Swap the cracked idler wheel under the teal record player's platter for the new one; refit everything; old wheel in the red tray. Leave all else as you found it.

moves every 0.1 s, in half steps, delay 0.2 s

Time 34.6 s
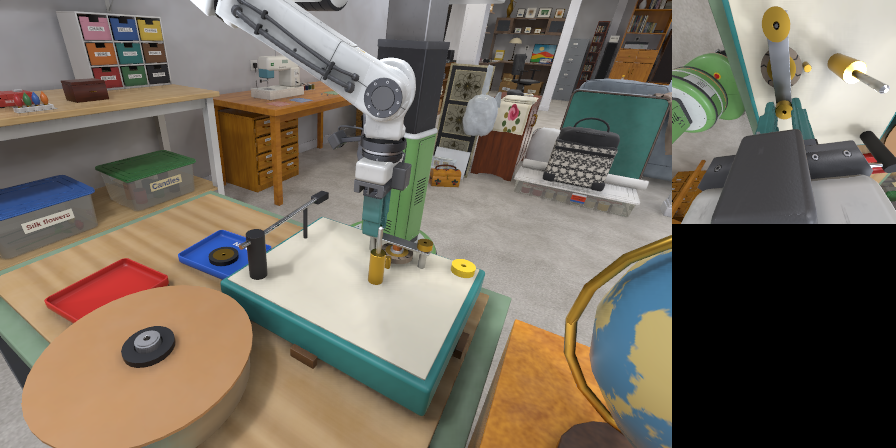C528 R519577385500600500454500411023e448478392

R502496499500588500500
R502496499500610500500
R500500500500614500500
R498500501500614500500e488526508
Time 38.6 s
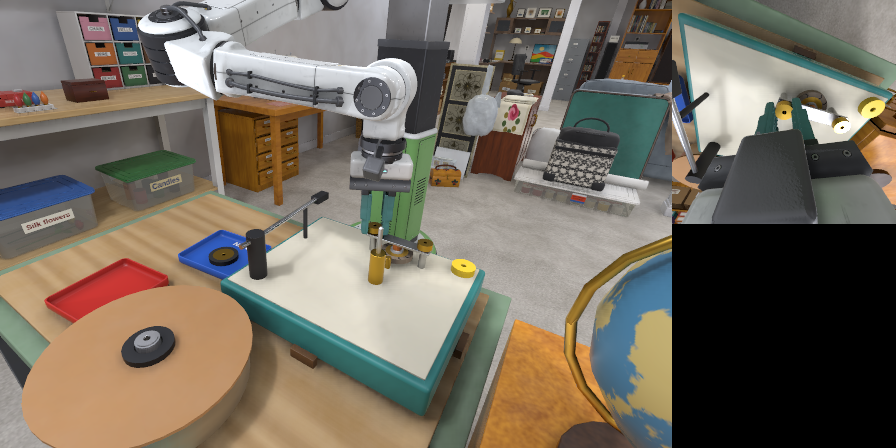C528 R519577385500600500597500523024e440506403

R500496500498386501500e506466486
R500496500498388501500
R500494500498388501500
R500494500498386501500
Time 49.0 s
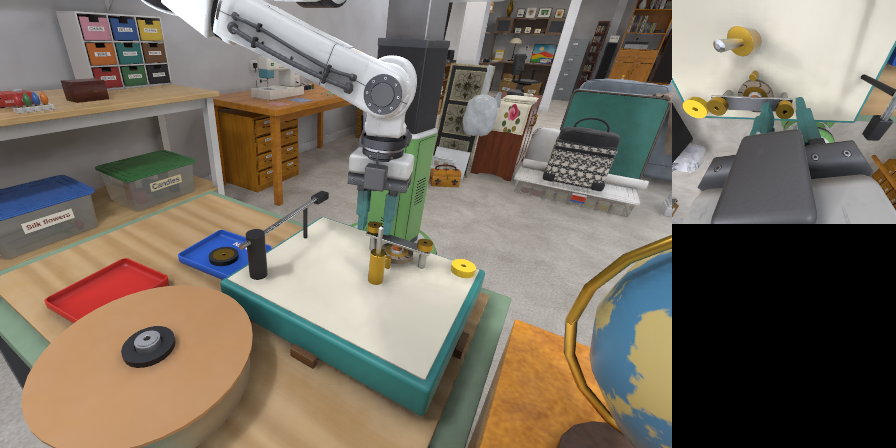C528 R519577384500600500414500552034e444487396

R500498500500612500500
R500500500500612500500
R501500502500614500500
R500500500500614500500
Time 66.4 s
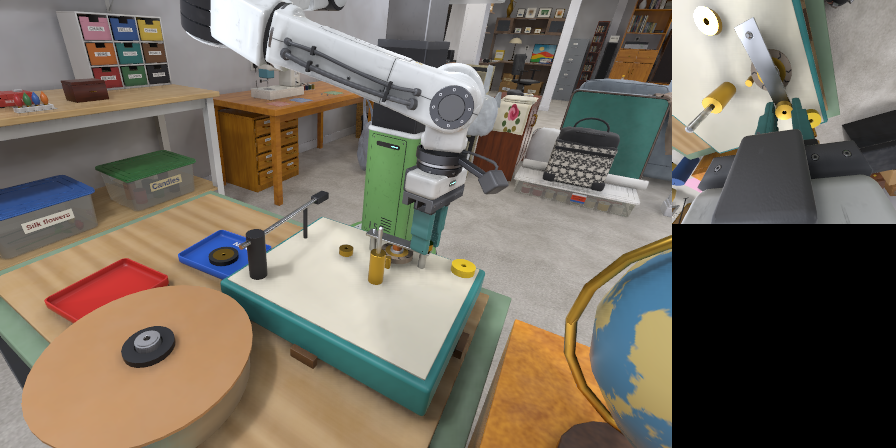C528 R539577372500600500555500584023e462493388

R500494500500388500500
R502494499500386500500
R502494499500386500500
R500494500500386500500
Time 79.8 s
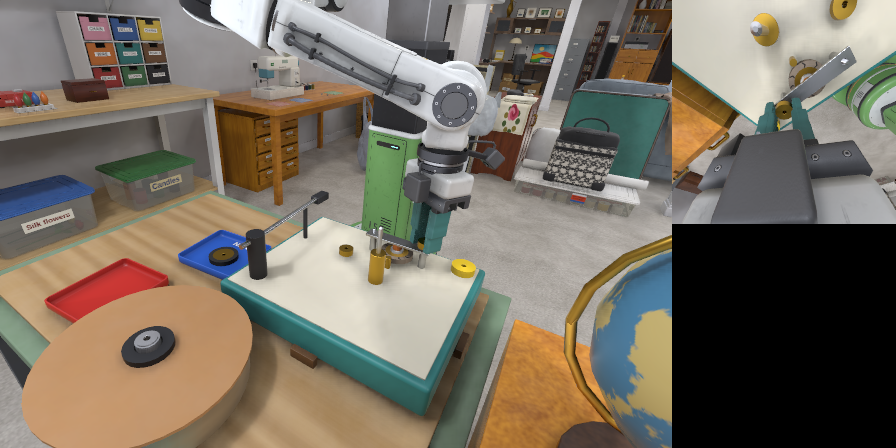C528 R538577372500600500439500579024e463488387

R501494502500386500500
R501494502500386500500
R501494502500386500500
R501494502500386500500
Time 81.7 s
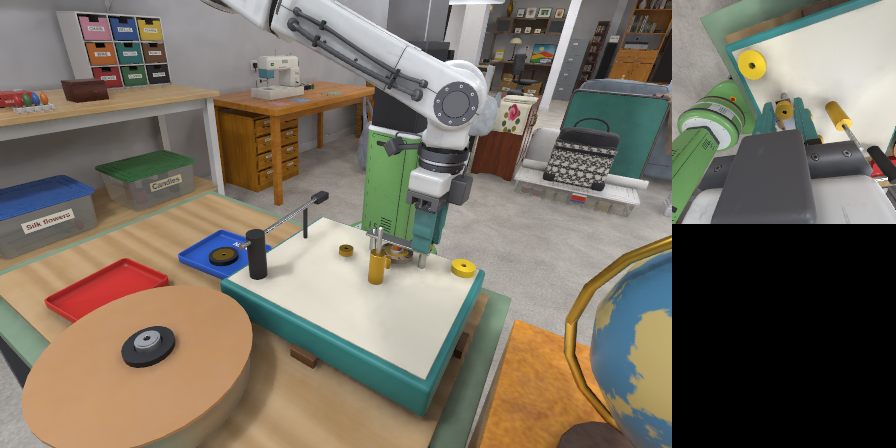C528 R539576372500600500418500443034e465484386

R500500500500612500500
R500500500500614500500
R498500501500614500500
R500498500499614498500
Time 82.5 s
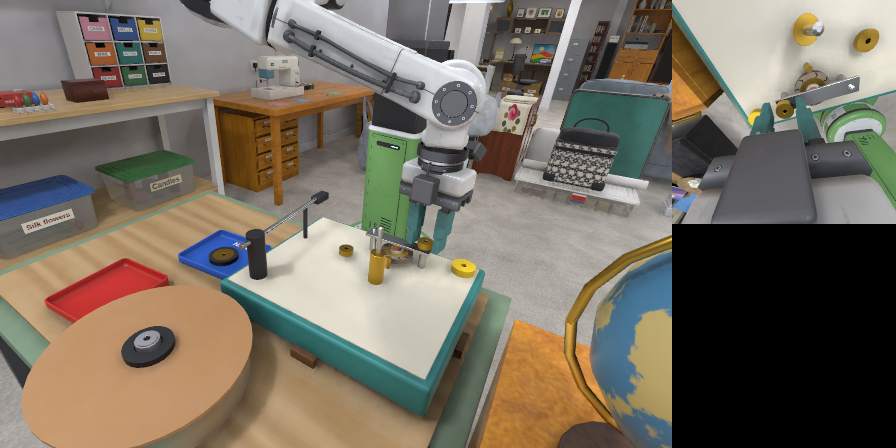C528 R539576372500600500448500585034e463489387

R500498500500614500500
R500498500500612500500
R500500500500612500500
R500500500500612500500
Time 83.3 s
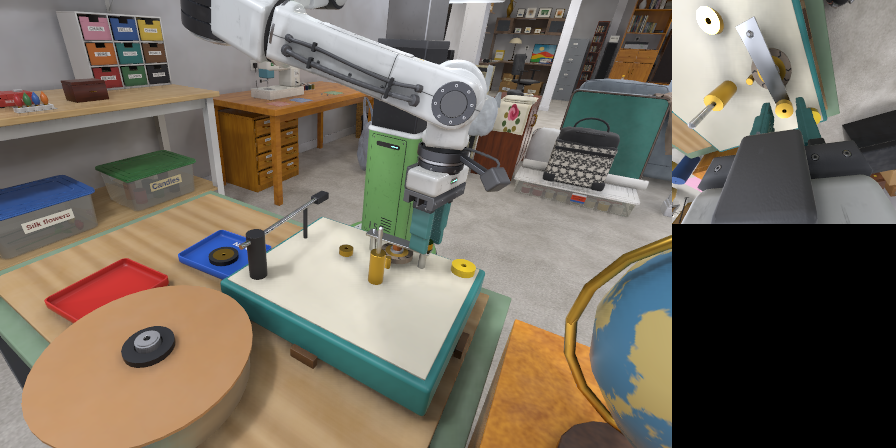C528 R539577372500600500584500555034e461495389

R500502500500544500500
R501502502500488500500
R501500502500434500500
R501500502500400500500
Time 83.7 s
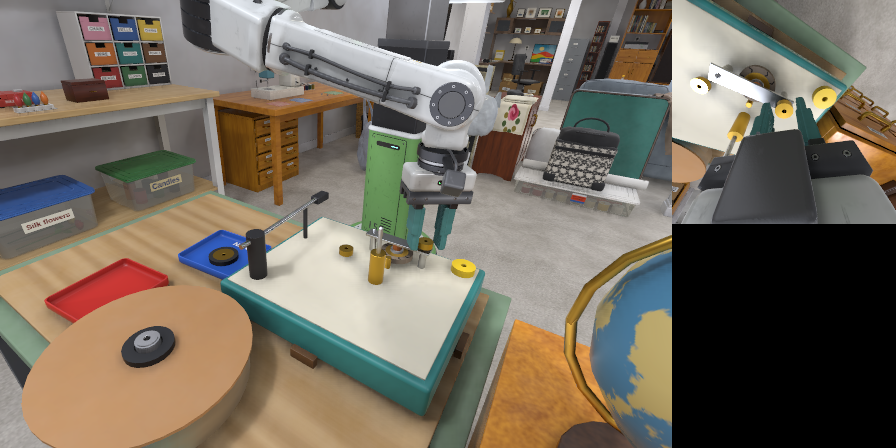C528 R539577372500600500599500513024e461496389

R501498502500388500500
R501498502500386500500
R500498500500386500500
R500498500500386500500
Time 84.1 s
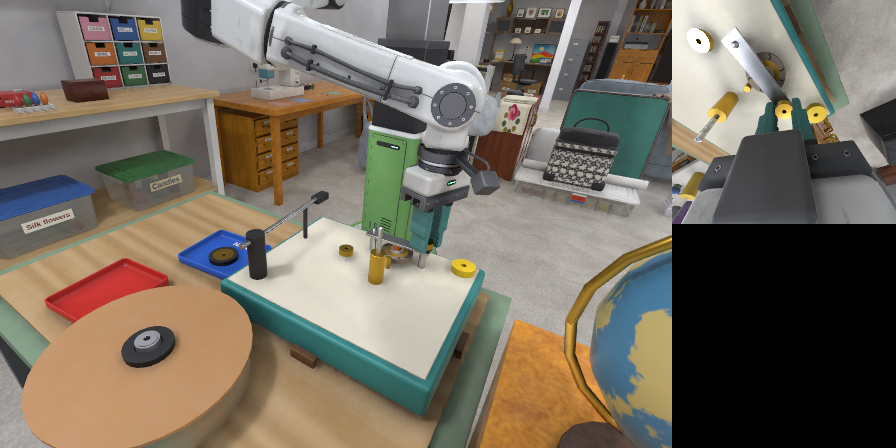C528 R539577372500600500563500578023e462493388

R500498500500386500500
R500496500500386500500
R500496500500386500500
R500496500500388500500
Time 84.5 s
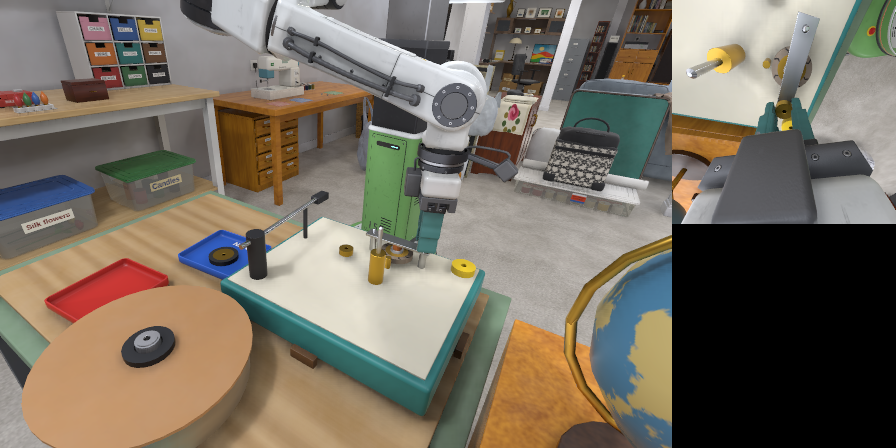C528 R539577372500600500496500600023e463489387

R500496500500388500500
R500496500500386500500e497492499
R500494500500386500500
R500494500500386500500
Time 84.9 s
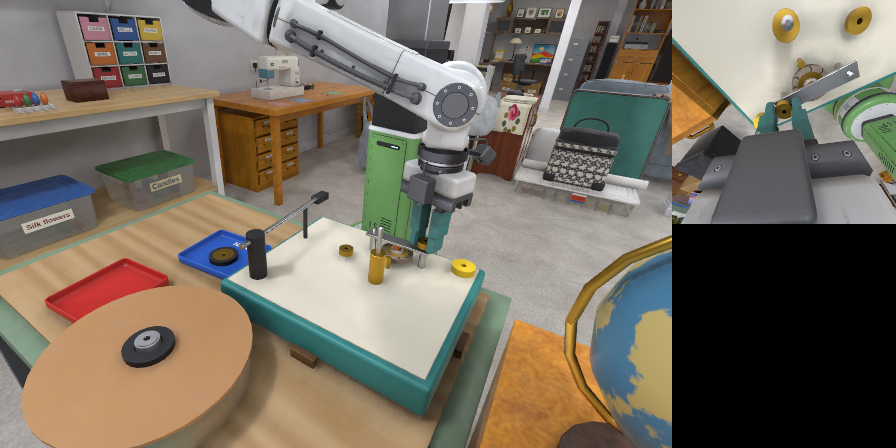C528 R539577372500600500424500565023e464487386

R500494500500386500500
R500498500500388500500
R500500500500388500500
R500498500500386500500
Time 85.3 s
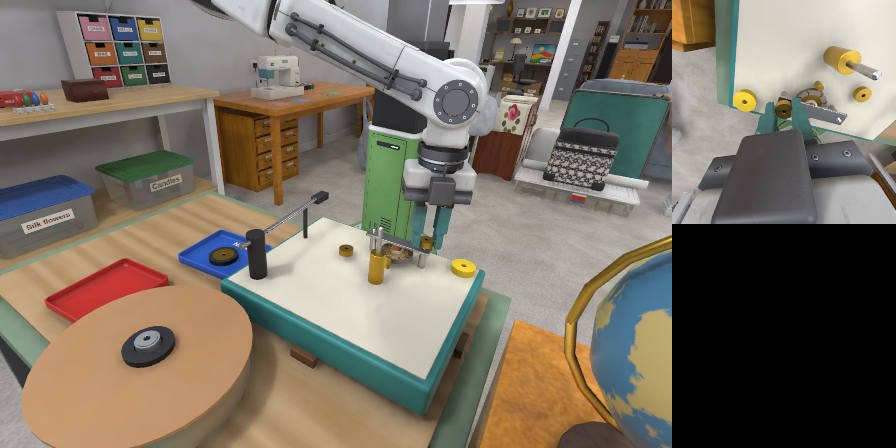C528 R539576372500600500401500488023e464485386

R500498500500386500500
R500498500500412500500
R500498500500456500500
hold
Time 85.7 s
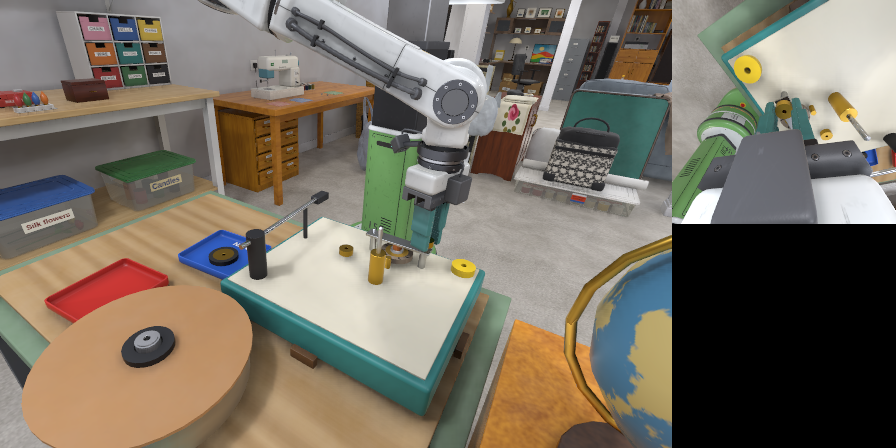C528 R539576372500600500439500421023e465484386

R500500500500498500500
hold
hold
R500488500
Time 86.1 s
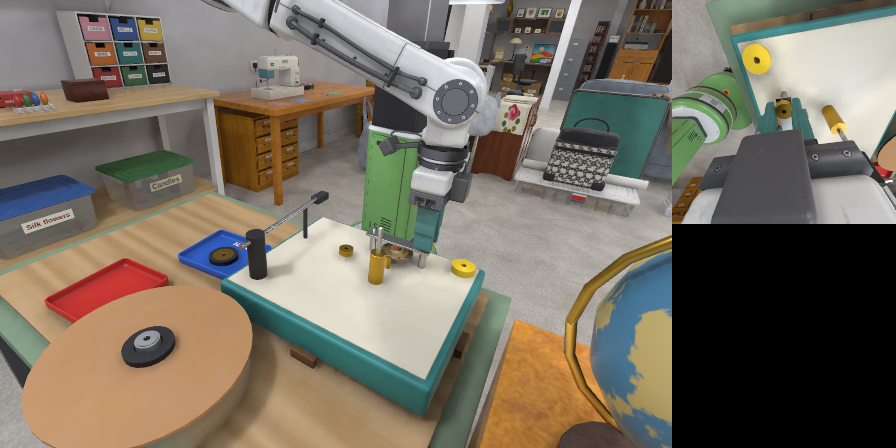C528 R539576372500600500449500414023e465483386

R501478497
R506478486500506500500
R510490467500514500500
R518510444500522500500
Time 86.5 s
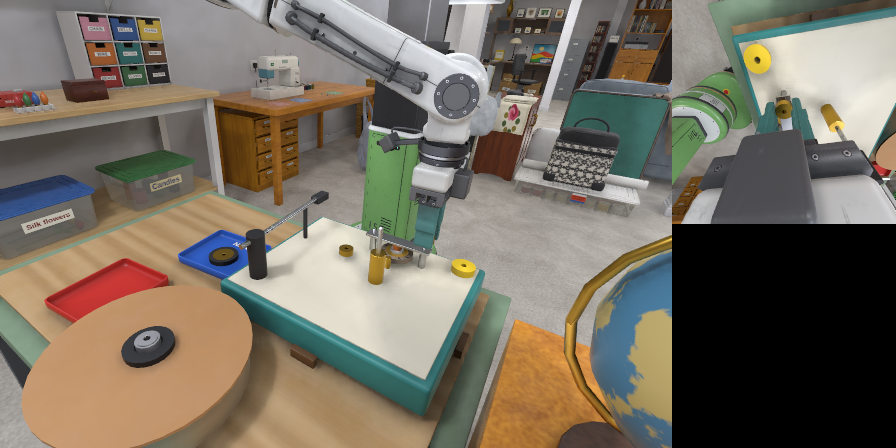C528 R539573371500600500447500415023e465482386

R522532432500526500500
R520552443498522501500
R512562465498516501500
R505552484
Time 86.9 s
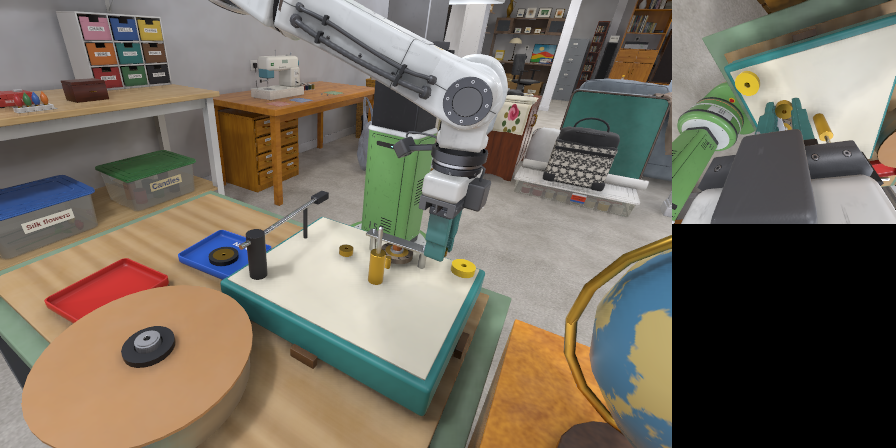C528 R542577360500600501436501424023e472487384

R502532493499502498517
R500514500
hold
hold
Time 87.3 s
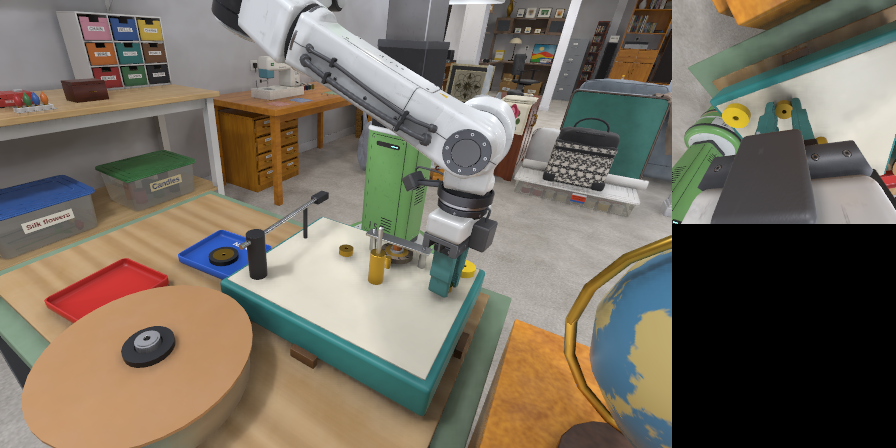C528 R543586356500600500432500427023e474493385

hold
hold
hold
hold
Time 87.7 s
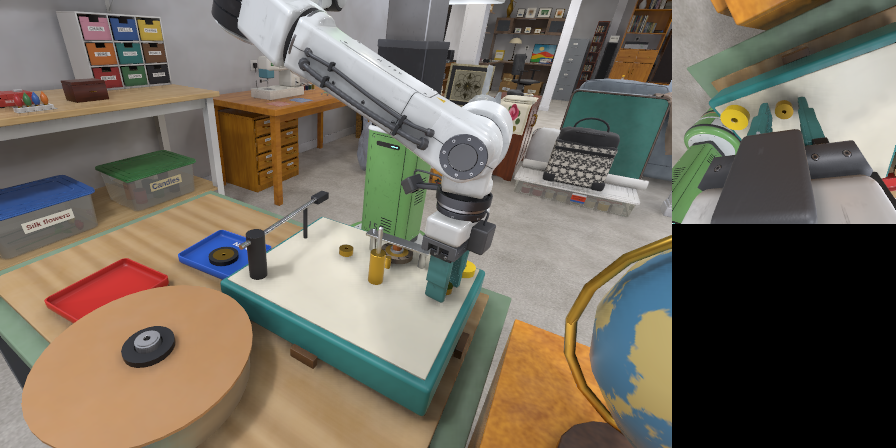C528 R543587356500600500432500427040e474493385

R500488500
R501472502
R495452510498498501500
R488440521500496500496
R470444543500490500500
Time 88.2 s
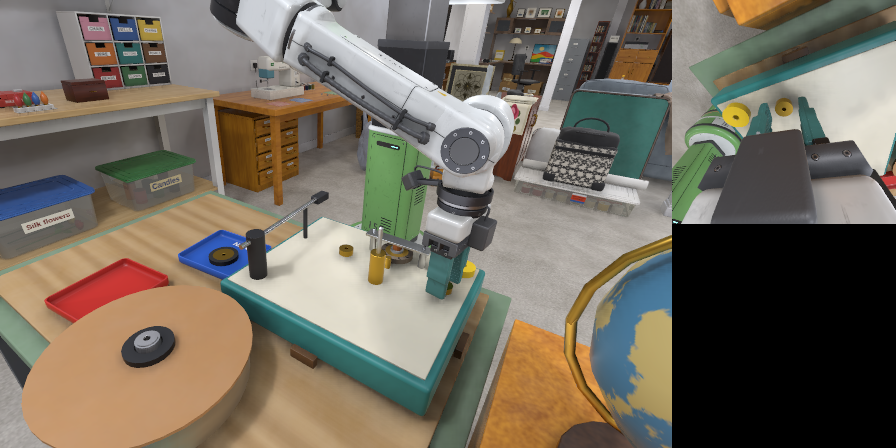C528 R543581357500600500432500426040e472489384

R454458565500484500500
R445478579501482502500
R447494578503484501500
R462514558502488499500
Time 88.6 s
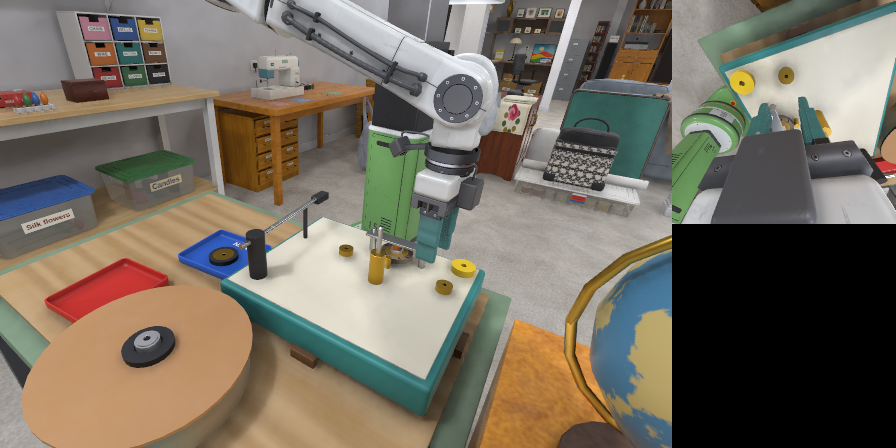C528 R536573367500600499438500421039e461481387

R476528537500492500500
R489532518
R496528508
R498518501
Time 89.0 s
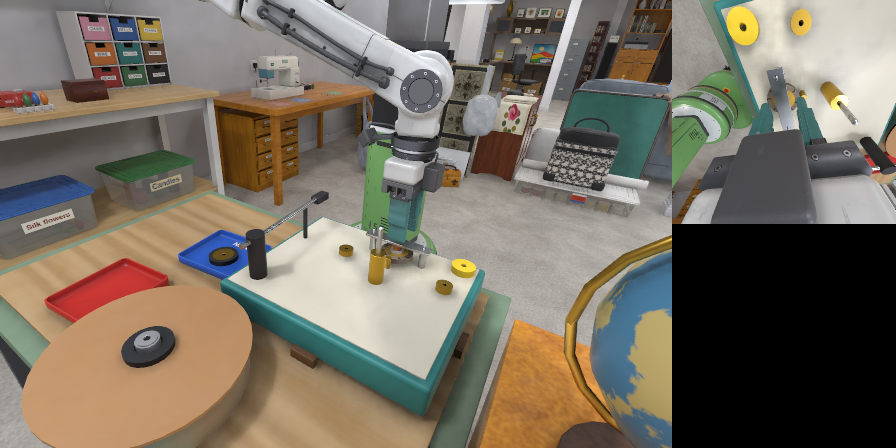C528 R529577378500600499445500417036e456482389

hold
hold
R502498499500500500464
hold
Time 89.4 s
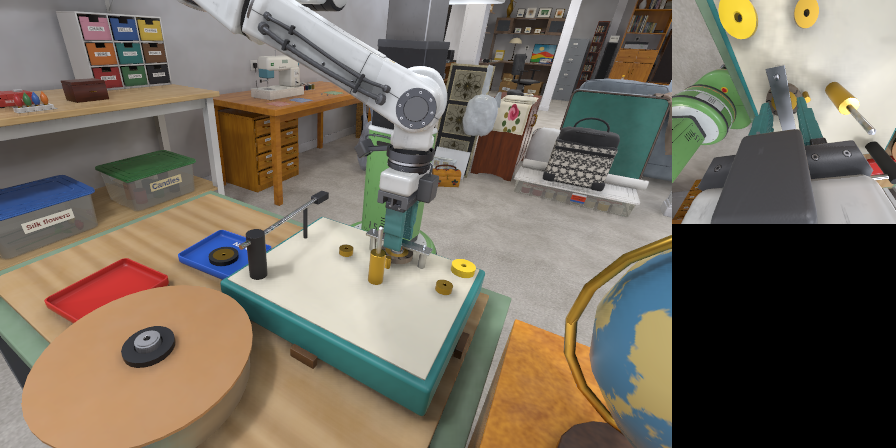C528 R529579378500600500445500417036e456483389

R500500500
hold
hold
hold
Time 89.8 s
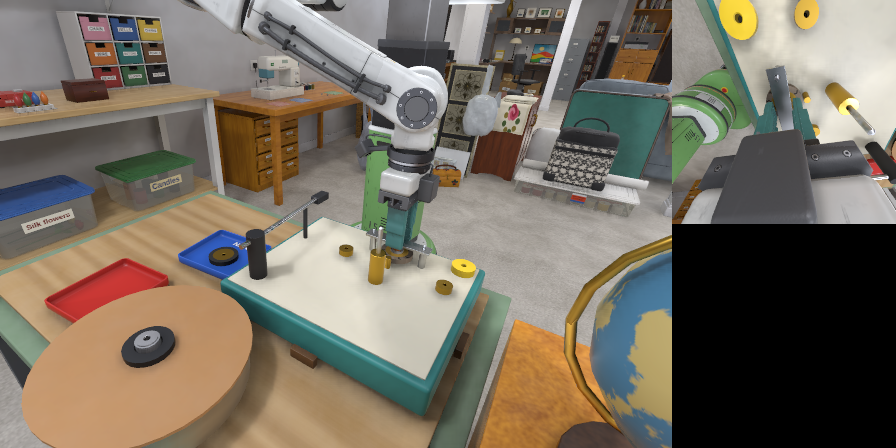C528 R529579378500600500445500417022e456483389

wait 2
R500486500
R500470500
R494456502
R484452503500502500500
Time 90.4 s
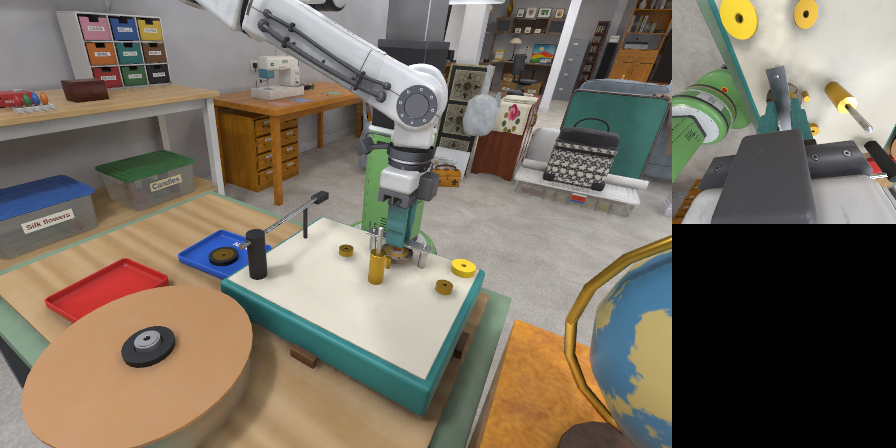C528 R529576378500600499445500417021e456482389

R453464503500510500500
R422482504502518499500
R398500491502524499500
R397510472500526500500
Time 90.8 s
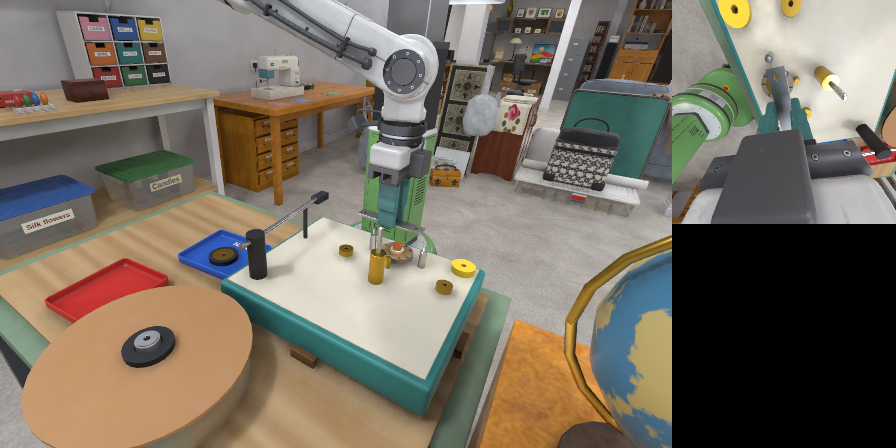C528 R520569379500600500439500420021e446476393

R408522456501524502500
R426536448501520502500
R453560458500514500500
R473574475498508501500
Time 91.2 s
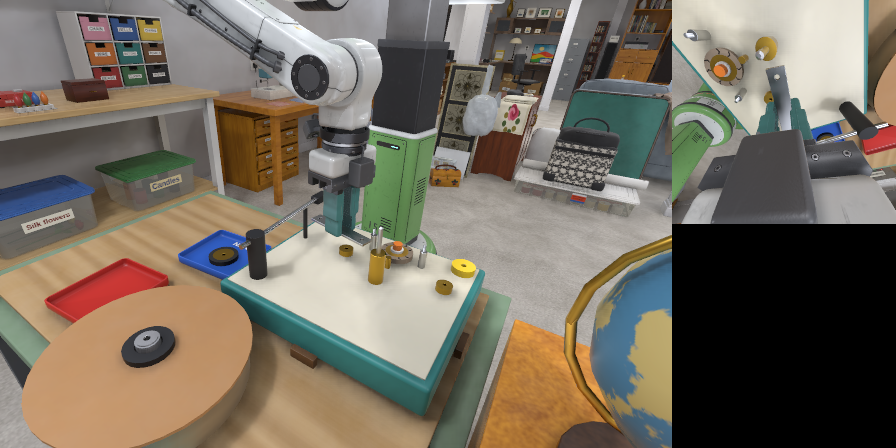C528 R499575370500600500426500433021e434477401

R489562491
R497538497498500501515
R500518500500500500500
hold
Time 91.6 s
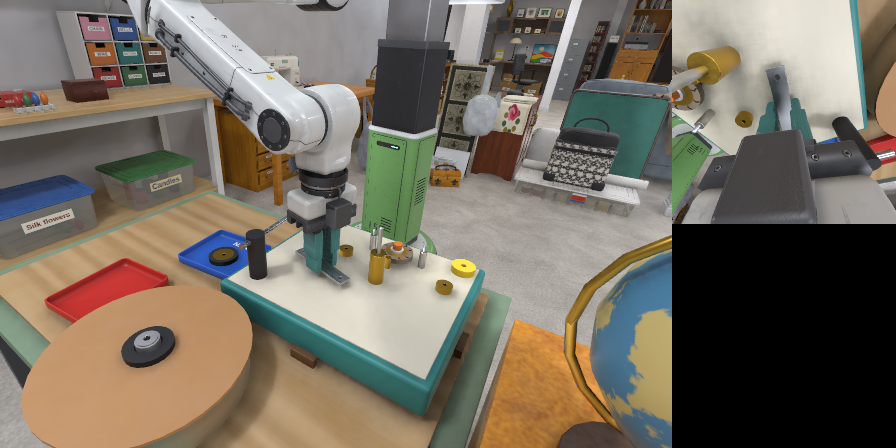C528 R497587368500600500424500435021e434485402

hold
hold
hold
hold
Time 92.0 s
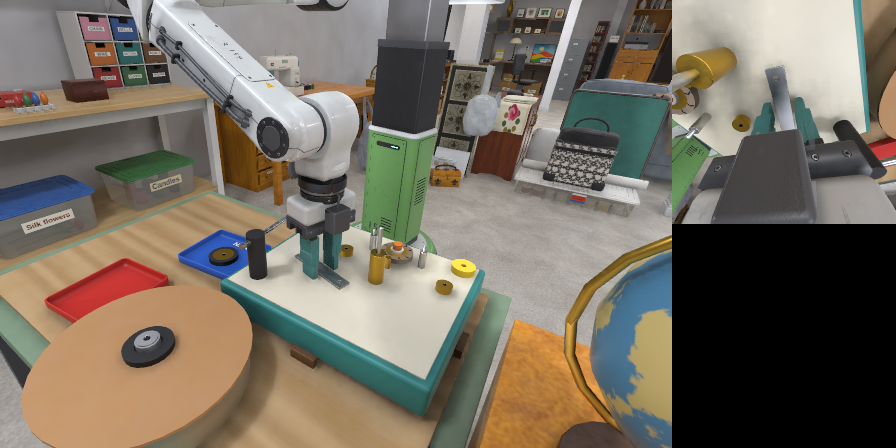C528 R497587368500600500424500435036e434486402

hold
R503488501
R505474503500502500494
R519462507500512500500
R538458513500522500500
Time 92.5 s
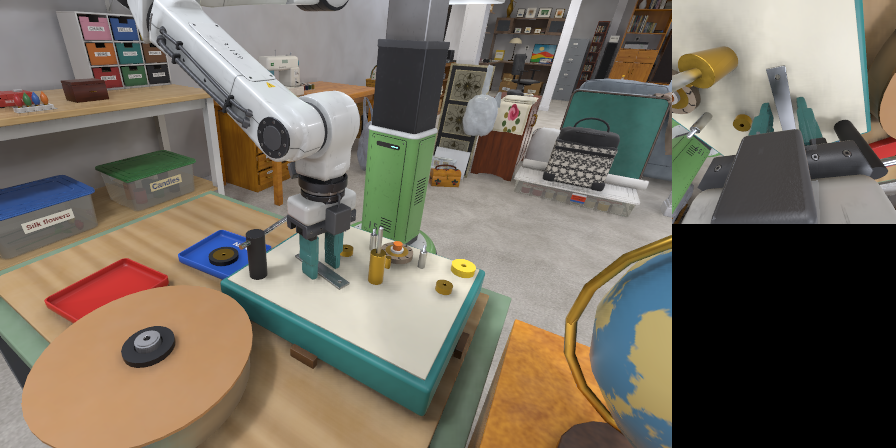C528 R497586368500600500424500435036e434484401

R554462518500528500500
R564470521500534500500
R566476523500536500500e538500475
R566480523500536500500e539506477
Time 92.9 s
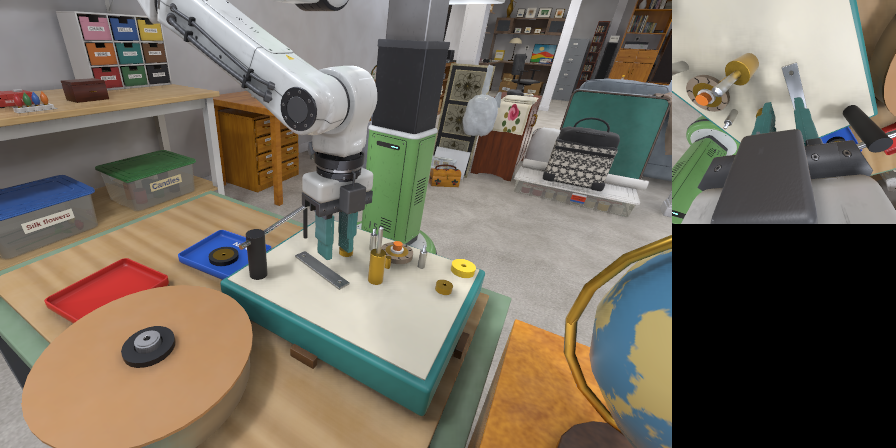C528 R507577371500600500413500451030e439481398

R564482523500536500500e541502476
R564486521500534500500e546500475
R559496521500532500500e541508478
R552502517500528500500
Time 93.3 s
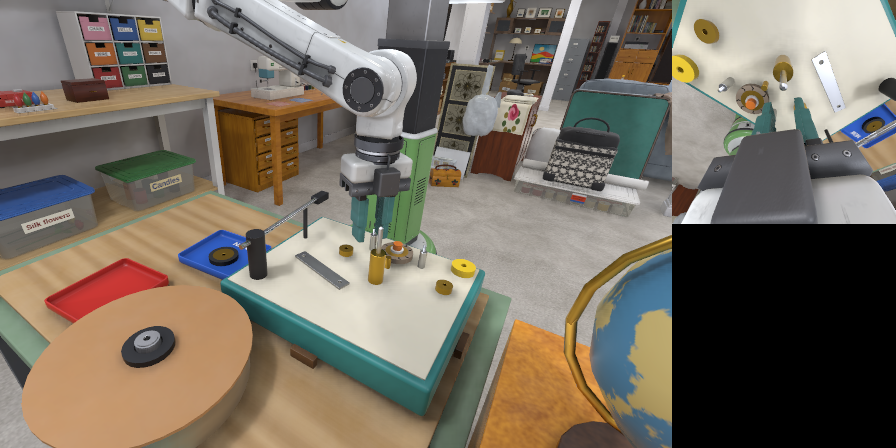C528 R521574376500600500403500475030e448481392

R533522512500520500500
R519538507500510500500
R507538502
R503530501
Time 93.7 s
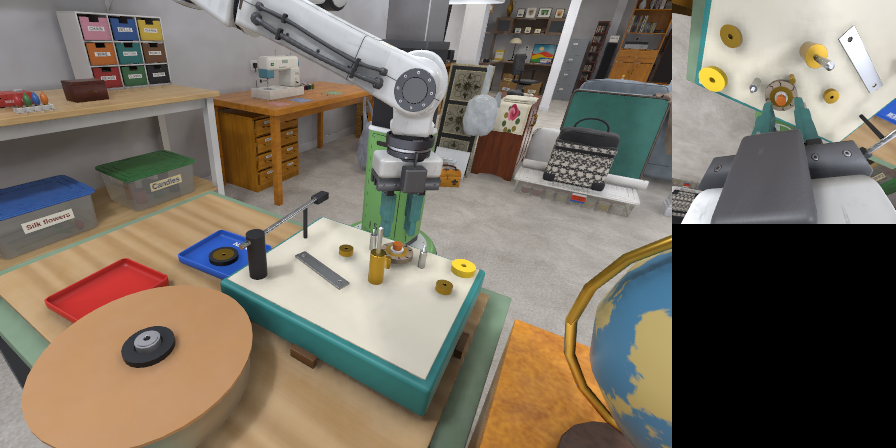C528 R529576378499600500401499490030e455485390

R500516500
R498506501
hold
R498500501500500500470
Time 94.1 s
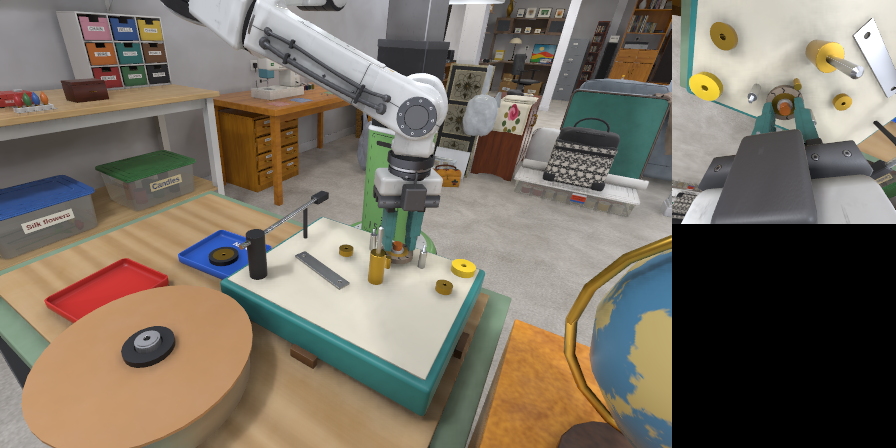C528 R529582378500600500401500490030e456488389

hold
hold
hold
hold
hold
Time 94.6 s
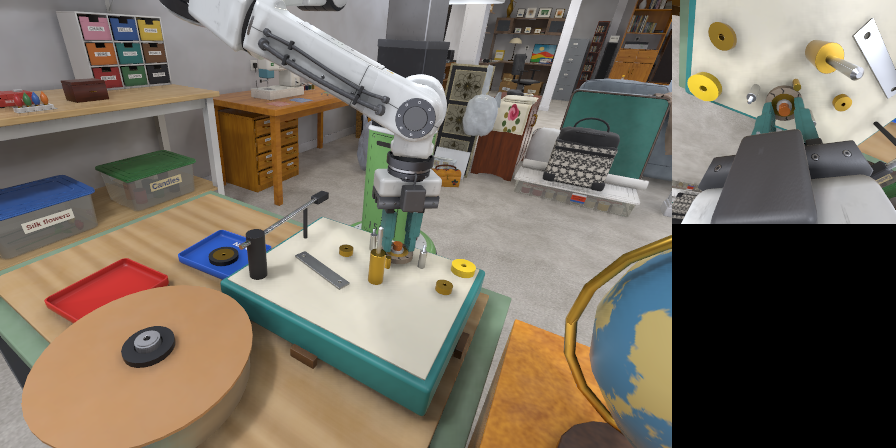C528 R529582378500600500401500490020e455488390

hold
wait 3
R500490500
R502480499
R502470499
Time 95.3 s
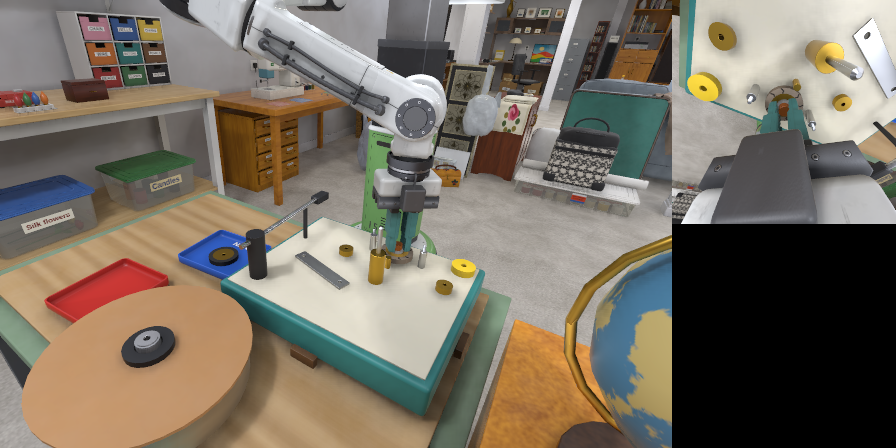C528 R529582378500600500401500490015e455488390

R501470502
R499470503
R494470506
R476478524
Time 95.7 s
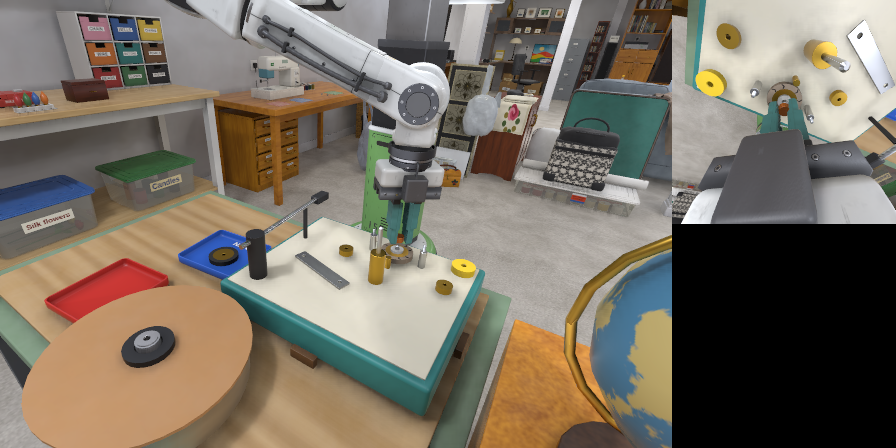C528 R529576378500600500401500490015e454484390

R458488547
R442506563
R439528566
R455552550
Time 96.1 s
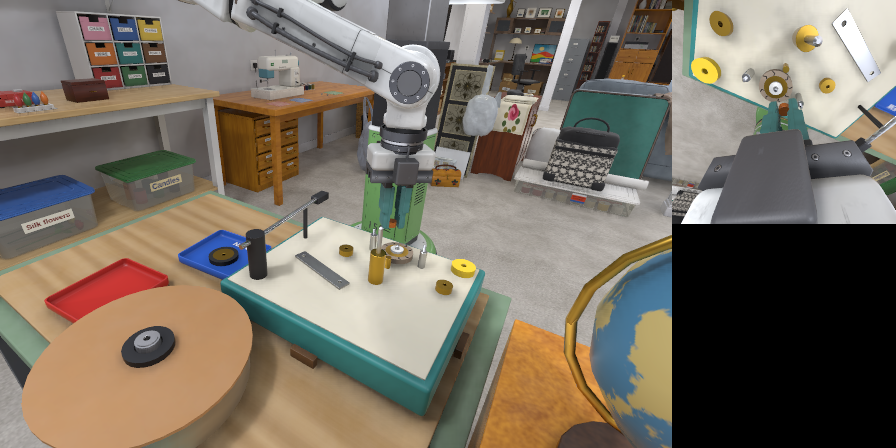C528 R523573385500600499401500490015e447481393

R474564531
R490556514
R495536504500500500515
R498516501
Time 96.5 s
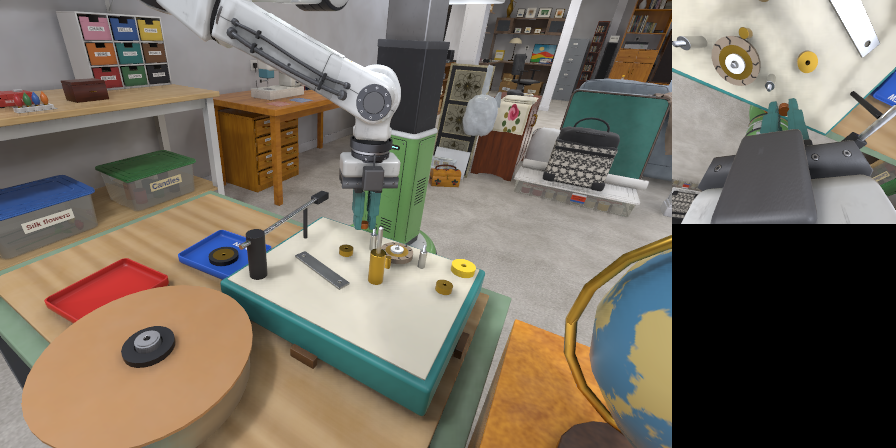C528 R515585395500600500401500490015e442487396

hold
hold
hold
R502500499
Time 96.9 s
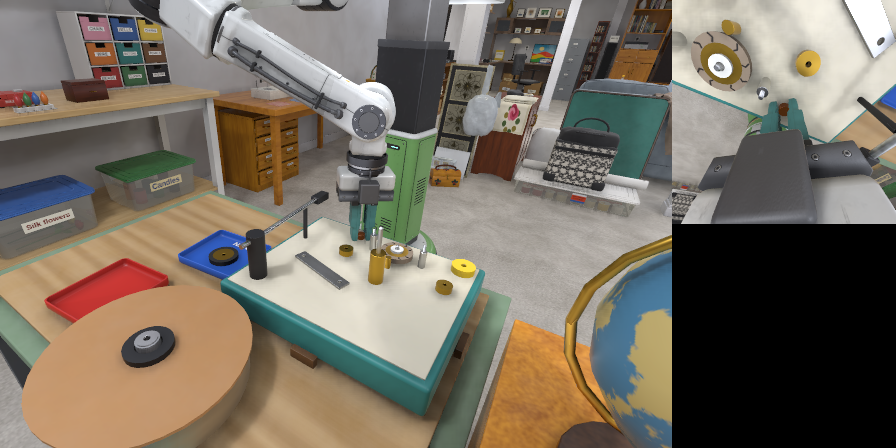C528 R515587395500600500401500490018e442488396

hold
hold
hold
R500486500
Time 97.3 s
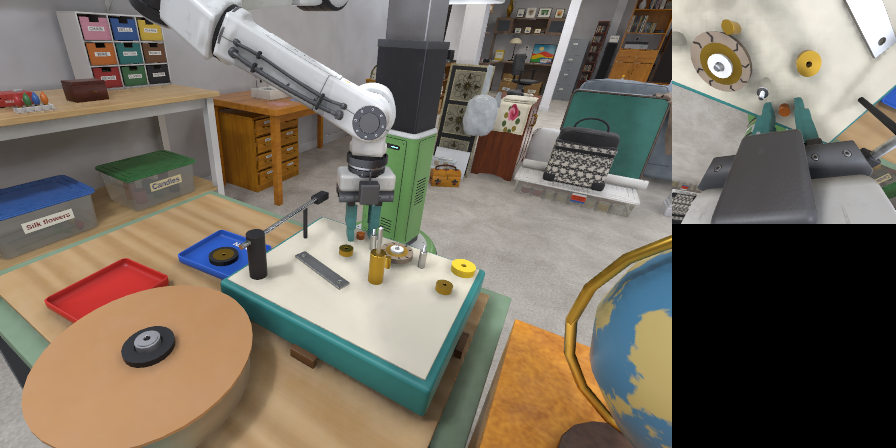C528 R515587395500600500401500490030e443489396

R500472500
R504450494
R514436485500500500506
R533440464e519474488
